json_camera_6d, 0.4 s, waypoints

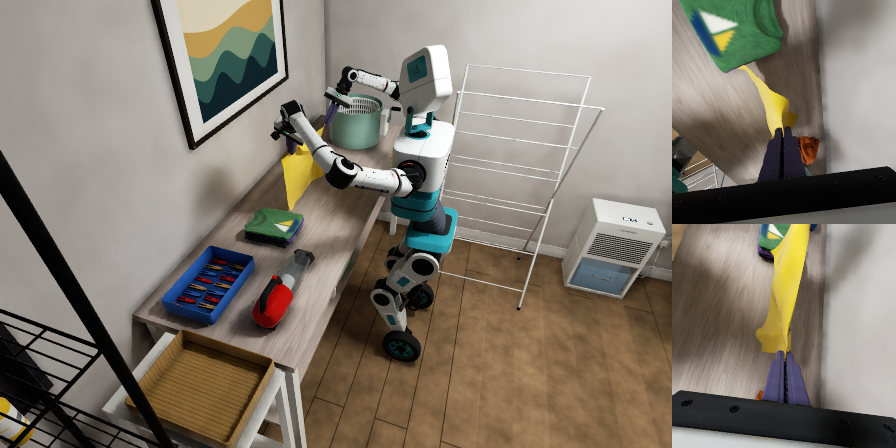R -51 -477 1931, -45 84 31, -87 -48 5, 2. L -182 -301 1633, -10 36 93, -84 -53 12, 2. Base. Camera 1111, 0 -78 -62
{"right": {"position": [-0.051, -0.477, 1.931], "rotation": [-0.187, 0.248, -0.951, -0.875, -0.482, 0.046], "gripper": 0.002}, "left": {"position": [-0.182, -0.301, 1.633], "rotation": [-0.532, 0.768, -0.357, -0.841, -0.527, 0.118], "gripper": 0.002}, "base": [0.000, 0.000, 0.000]}

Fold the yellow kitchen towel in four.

{"right": {"position": [-0.089, -0.468, 1.956], "rotation": [-0.185, 0.302, -0.935, -0.849, -0.529, -0.003], "gripper": 0.002}, "left": {"position": [-0.220, -0.301, 1.651], "rotation": [-0.548, 0.729, -0.410, -0.816, -0.574, 0.068], "gripper": 0.002}, "base": [0.000, 0.000, 0.000]}
